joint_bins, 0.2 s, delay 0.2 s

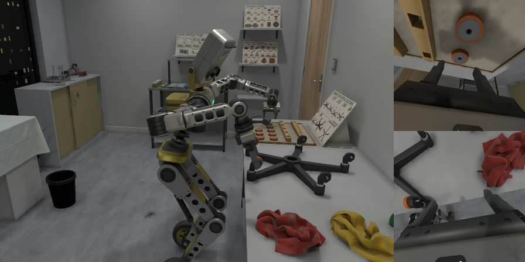R joints 81 111 -65 121 -83 81 11, 317 -470 183, 38 0 -93, 0 -100 0, 110. L joints 107 65 -123 78 -109 82 -74, 465 563 71, -1 50 -87, -100 -1 0, 68. Torso joints 315. Base. Camera 238 -1546 634, -13 94 -31, 99 14 0

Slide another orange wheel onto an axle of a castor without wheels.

128 128 128 128 128 128 128 255 122 127 127 124 128 121 128 157 128 128 128 128
